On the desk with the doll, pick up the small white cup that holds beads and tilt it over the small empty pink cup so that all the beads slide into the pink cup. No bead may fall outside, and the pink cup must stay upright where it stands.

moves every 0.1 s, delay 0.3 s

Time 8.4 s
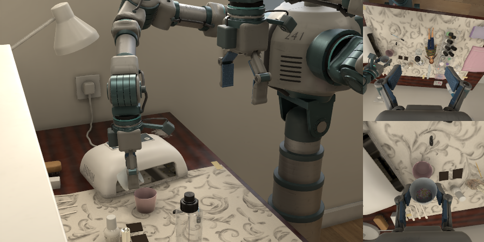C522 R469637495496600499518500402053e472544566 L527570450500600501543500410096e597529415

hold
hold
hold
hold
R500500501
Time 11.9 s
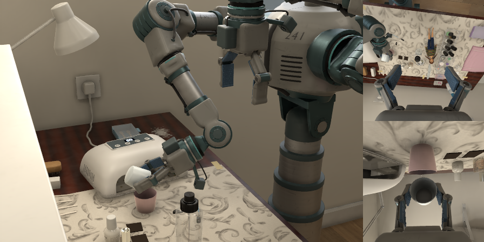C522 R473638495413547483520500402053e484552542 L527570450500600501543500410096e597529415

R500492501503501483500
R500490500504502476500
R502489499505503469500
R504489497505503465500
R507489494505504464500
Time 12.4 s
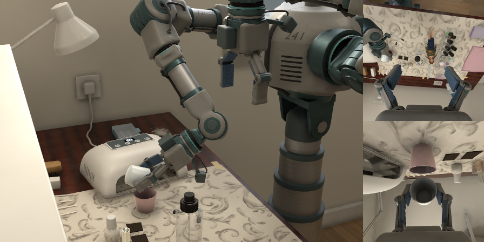C522 R473636495427567487518501402053e479546552 L527570450500600501543501410096e597529415

R510490493505505463500
R513491491504505462500
R515493489502506462500
R516495487502508463500
R517496485501509463500
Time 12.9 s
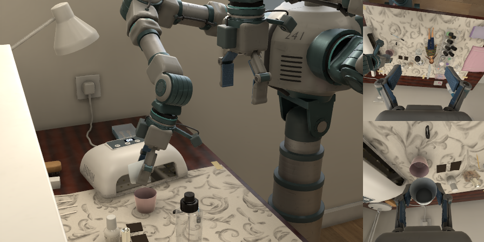C522 R477631492479598498511501401053e471549566 L527570450500600501543500410096e597529415

R519498483500509463500
R520501481498510463500
R521505479497511465500
R521511478496512467500
R518521481496510472500
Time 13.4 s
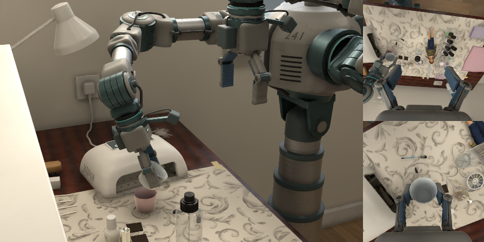C522 R486629483547588498496500400053e470570563 L527570450500600501543500410096e597529415

R514531486496508479500
R510534492497506488500
R505531497499503495500
R503524500
R502517502
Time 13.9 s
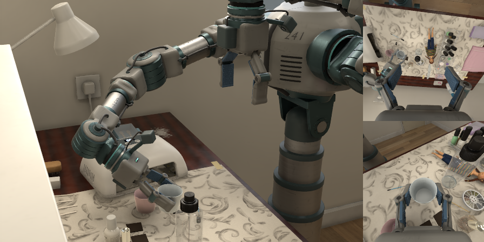C522 R494641472583552481478500403053e478593555 L527570450500600501543500410096e597529415

R501510502
R501505502
hold
hold
hold
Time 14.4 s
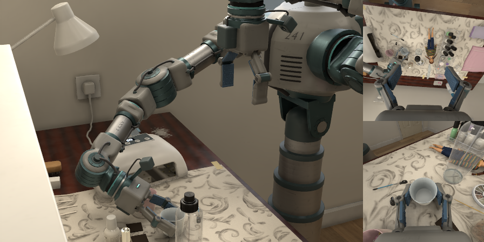C522 R495652472584550480476500403053e483598552 L527570450500600501543500410096e597529415

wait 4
R501498502499500500517
hold
hold
hold
R501495502
R500490502
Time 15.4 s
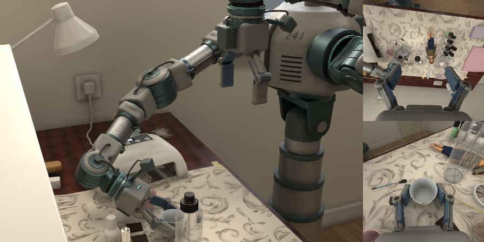C522 R495652472584550479476500403071e483598552 L527570450500600501543500410096e597529415

R497481503
R493471504
R489464505500500500526
R485461506
R482461507
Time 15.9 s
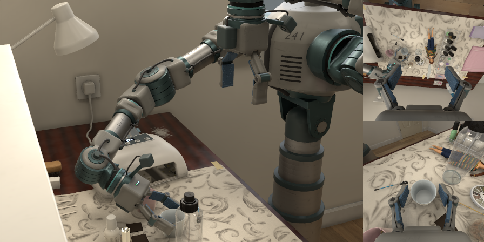C522 R494646472584550479476500403070e479595555 L527570450500600501543501410096e597529415

R481464507
R483471506
R489479505
R495488503
hold
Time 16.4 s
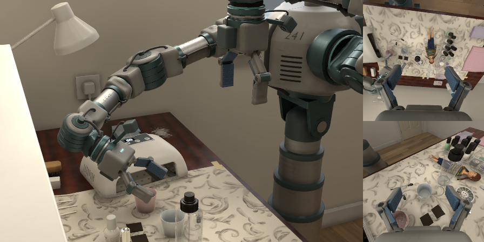C522 R484627475584550479476500403096e475585557 L527570450500600501543500410096e597529415

hold
hold
hold
hold
hold
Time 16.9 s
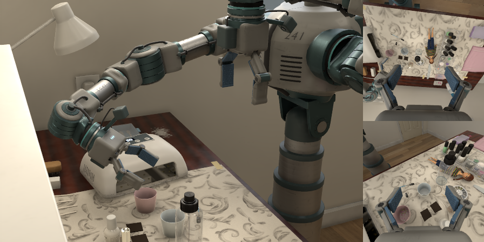C522 R482623475584550479476500403096e475584556 L527570450500600501543500410096e597529415

hold
hold
hold
hold
hold
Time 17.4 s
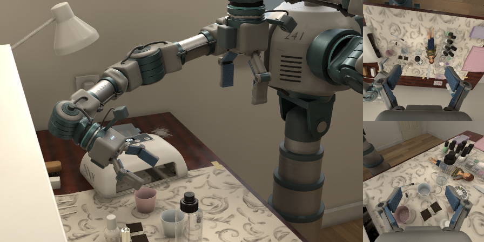C522 R482623475584550479476500403096e475584556 L527570450500600501543500410096e597529415

hold
hold
hold
hold
hold
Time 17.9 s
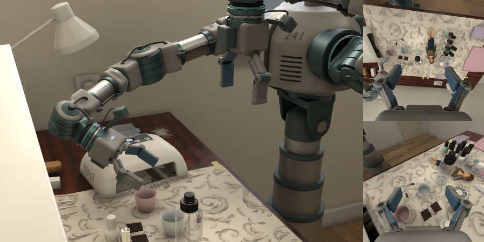C522 R482623475584550479476500403096e475584556 L527570450500600501543500410096e597529415

done
